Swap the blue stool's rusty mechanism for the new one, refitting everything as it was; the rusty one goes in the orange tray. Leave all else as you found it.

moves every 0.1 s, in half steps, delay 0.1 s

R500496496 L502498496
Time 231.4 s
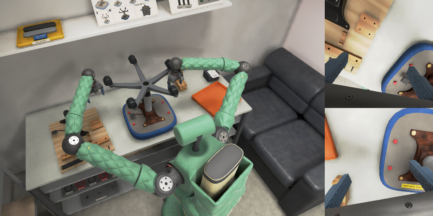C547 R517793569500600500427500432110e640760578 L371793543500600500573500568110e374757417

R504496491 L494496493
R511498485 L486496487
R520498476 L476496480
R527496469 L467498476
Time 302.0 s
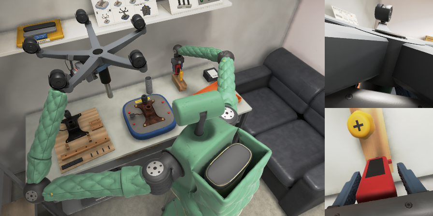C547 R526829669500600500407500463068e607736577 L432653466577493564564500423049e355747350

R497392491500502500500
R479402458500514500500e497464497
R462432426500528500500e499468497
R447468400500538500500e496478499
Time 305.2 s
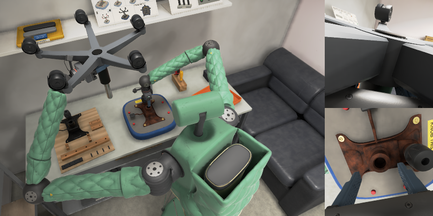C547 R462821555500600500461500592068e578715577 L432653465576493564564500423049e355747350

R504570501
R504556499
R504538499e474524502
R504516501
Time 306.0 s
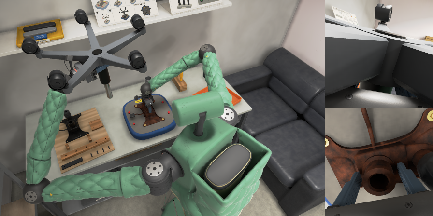C547 R463839555500600500461500592068e573724578 L432653465577493564564500423049e355747350

R504498499500500500460
R504498499500500500460
R504496499500500500490
R504496499500500500490
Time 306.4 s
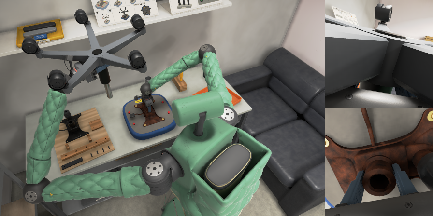C547 R463839555500600500461500592050e573724578 L432653465577493564564500423049e355747350

R504496499500500500490
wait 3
R503494499
R503482499
R503470499
R502460501
R502458501503500503500
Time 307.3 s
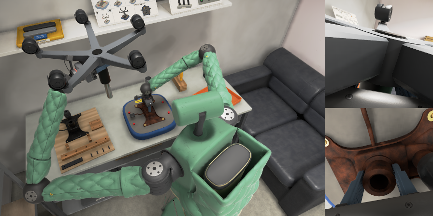C547 R463838555501600498461502592050e574723578 L432654466577493564564500423049e355747350

R503458499
hold
hold
hold
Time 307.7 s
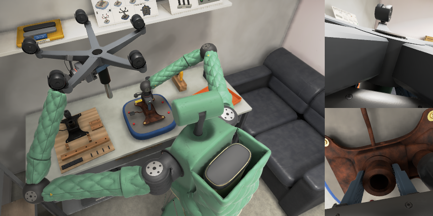C547 R463832555501600499461502592050e576721578 L432653465576493564564500423049e355747350

hold
R502486501505500504500
R504486501
R506486502
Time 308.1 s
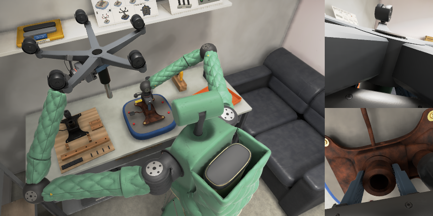C547 R463833555500600499461501592050e575721578 L432653466577493564564500423049e355747350

R506488500504500501500
hold
hold
hold
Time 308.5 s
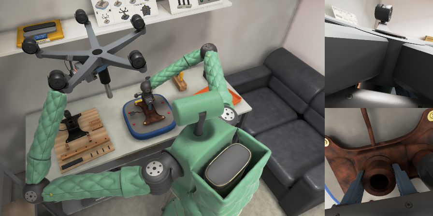C547 R463833555500600500461500592050e576721578 L432653465577493564564500423049e355747350

R514480502503506503500
R530474505503514503500
R552464508504522501500e534494498
R570458509504528501500e556490496
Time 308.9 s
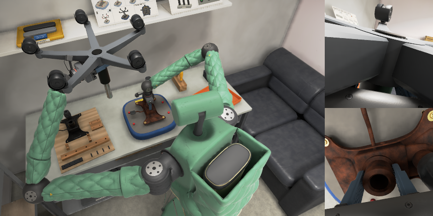C547 R466832556500600500466500594050e579721578 L431653465576493564564500423049e355747350

R581454510503534503500e569498494
R584456511501536503500e590524494
R588456513502536501500
R590464513502536501500
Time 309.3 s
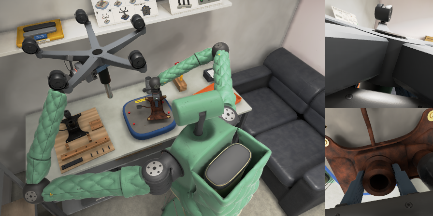C547 R482825558500600500490500600050e598721577 L432653465577493564564500423049e355747350

R588464513504538501500
R591468511504538501500
R591470511502538501500e585512474
R591476511502538501500
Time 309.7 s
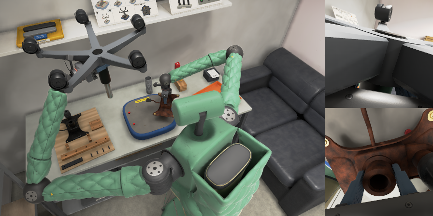C547 R500820561499600500519500598050e621724572 L432653466576493564564500423049e355747350

R593480510503538499500e585538468
R593482512503536499500e585542463
R593486512502536501500
R593488512504538501500
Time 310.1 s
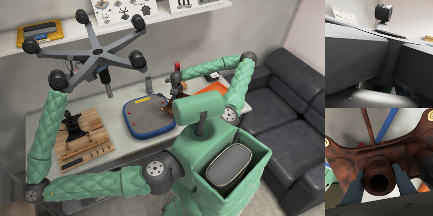C547 R520818563499600500546501589050e644732563 L432653466576493564564500423049e355747350

R595488511503538499500
R595486511503538499500
R591486509503538499500
R592488507501536496500
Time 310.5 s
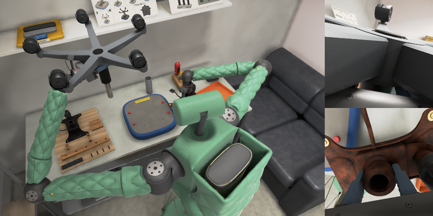C547 R537818566498600500566501575050e665740550 L433653466577493564564500423049e355747350

R593492510501536498500
R591496511503538499500
R591500511503538499500e547532441
R591504509501538496500e543532442
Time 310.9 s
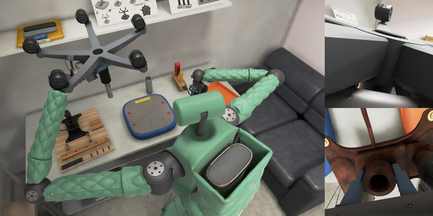C547 R559819569498600500587502550050e682748533 L432653466576493564564500423049e355747350

R589510509501538496500e536532444
R587512510501538498500e531522447
R585518510501536498500e528520450
R584522507501536496500e522520455
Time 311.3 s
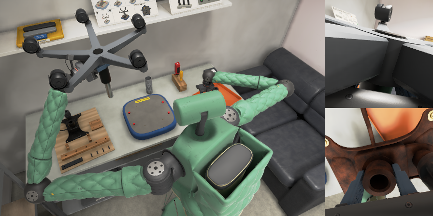C547 R578824572498600501597502523050e694756517 L433653466576493564564500423049e355747350

R579522508501536496500e519516458
R575522508501534498500e516514463
R557520505501524498500e507508479
R541522502501516496500e499504496
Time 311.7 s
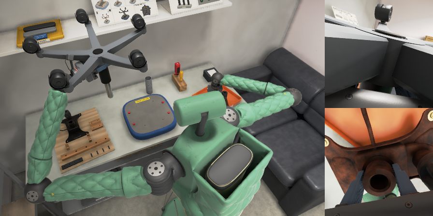C547 R595831574498600501600502496050e701761503 L432653466576493564564500423049e355748350

R523518501501510496500e492494512
R514520496499506497500e490496518
R508514496499502497500e486490525
R505516497e485492527
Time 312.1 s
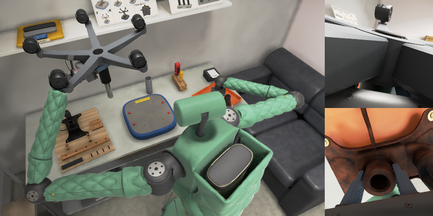C547 R601838575498600501599502487050e703763499 L432653466576493564564500423049e355748351

R503514497501502496500
R504512495
R502500494
hold
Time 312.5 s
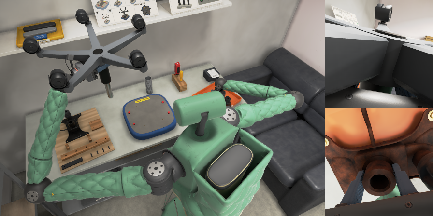C547 R602845575499600502599501486050e702762500 L433653466577493564564500423049e355747350

Re490486526
hold
hold
R501486496504500501500
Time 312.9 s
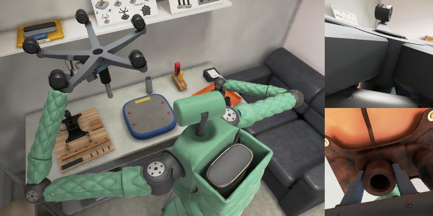C547 R602845575499600501599501486050e702761501 L432653466577493564564500423049e355747350

hold
hold
hold
R501486498504500501500
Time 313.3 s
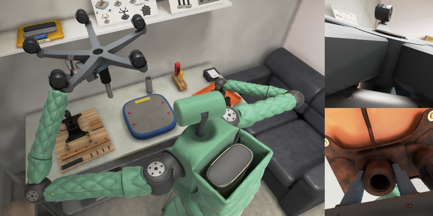C547 R602845575498600502599502486050e702761500 L433653466577493564564500423049e355747350

hold
hold
hold
R499486497500500500518
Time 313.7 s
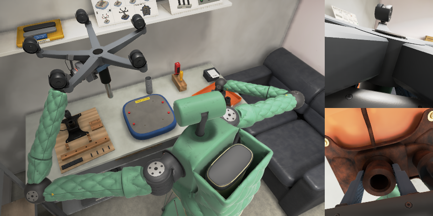C547 R602844575498600503599503486050e703761499 L432653466577493564564500423049e355747350

R499498497498500499500
hold
hold
hold
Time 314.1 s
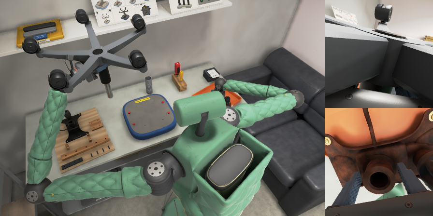C547 R602844575498600502599502486068e702761500 L432653466576493564564500423049e355747350

hold
hold
R501486496497500497500
R499470496495500496500
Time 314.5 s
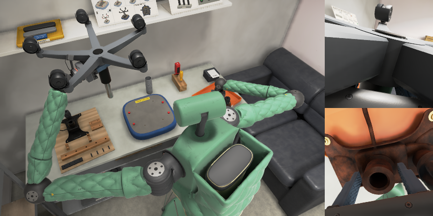C547 R602844575498600502599502486068e702761500 L432653466577493564564500423049e355747351

R495442496497498497500e493500515
R488412498500496500500e495504509
R454418500500486500500e480492544
R409454503500474500500e450468600
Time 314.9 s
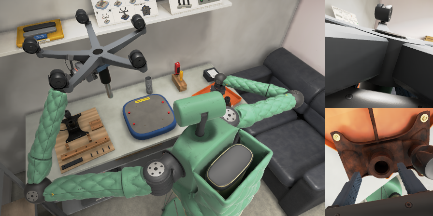C547 R599831575499600500599501488068e702761500 L432653466577493564564500423049e355747351

R377486506500466500500e430454631
R365496508500462500500e414446641
R364494508500462500500e402444639
R369494505500462500500
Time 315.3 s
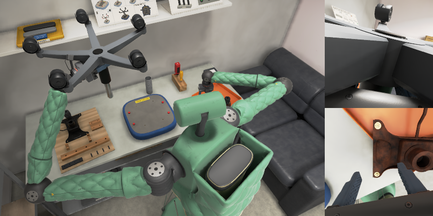C547 R573828577500600500599500514068e690753523 L432653466577493564564500423049e355747351

R371492504502464501500
R369494504501464503500
R370496506499464502500e364446609
R368494507500462500500e353446603
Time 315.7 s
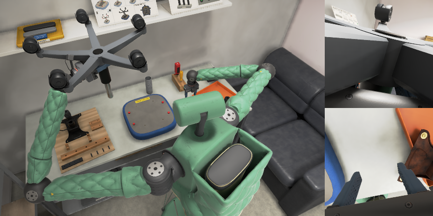C547 R545828579500600500592500540068e668743547 L433653466577493564564500423049e355747351

R367494509500462500500e353454591
R370498508499464502500e355464577
R366496507501462503500e349466569
R370494506501462503500
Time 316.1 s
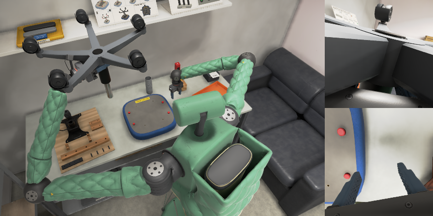C547 R516828581500600499577500564068e639733566 L432653466577493564564500423049e355747350

R372494507501464503500
R370494506500464500500
R368494507500462500500e348492532
R367496509501462503500e346496524
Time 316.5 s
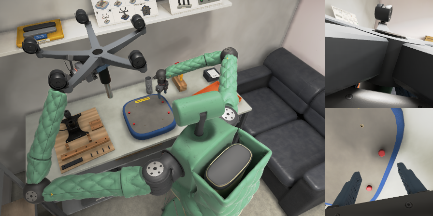C547 R487828583501600499556500583068e611729575 L432653465577493564564500423049e355747350

R372496508501464503500e353504515
R370496508501462503500e353512509
R370496508501462503500e355514501
R372496508502464501500
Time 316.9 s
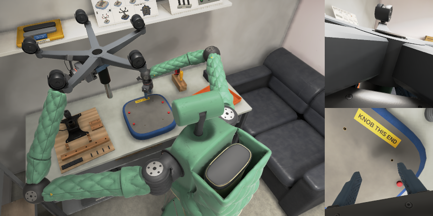C547 R458828585500600500530500595068e582728579 L432653465577493564564500423049e355747350

R374494509500464500500
R369494510499462502500
R376496510501464503500
R386496509501468503500
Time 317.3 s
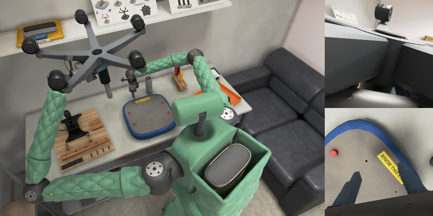C547 R430828587501600499504501600068e554731577 L432653465577493564564500423049e355747350

R412496508502474501500
R443496508502482501500
R471496506501490503500
R493496502
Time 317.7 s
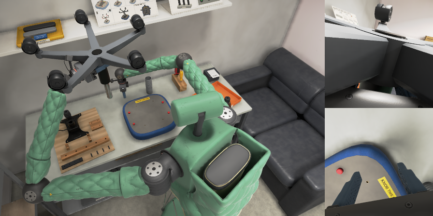C547 R412828588501600500486500599068e535735572 L431653465577493564564500423049e355746350

hold
hold
hold
hold
